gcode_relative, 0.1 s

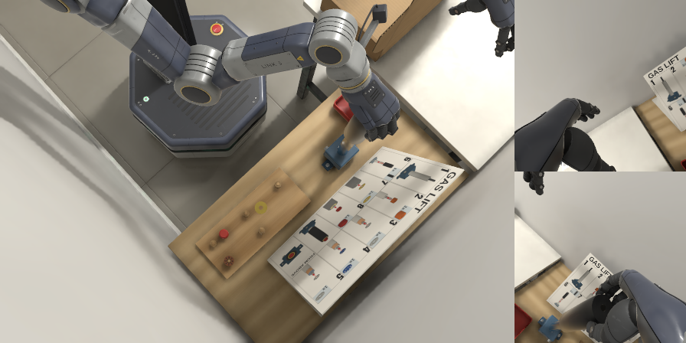R 574 23 368, 0 -1 -100, 100 8 0, 40, tips 15 21 124, 22 75 125, 4 76 125, -13 68 122, -27 71 109. L 619 274 405, 0 0 -100, -100 0 0, 96, tips 15 12 123, 21 -106 124, 4 -106 125, -13 -107 122, -28 -104 102. Camera 613 -333 1351, -12 13 -98, 73 68 0

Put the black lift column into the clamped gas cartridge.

T1 G91 G1 X-0.1 Y-0.6 Z-4.5 A0.0 B0.0 C0.0 S25.0
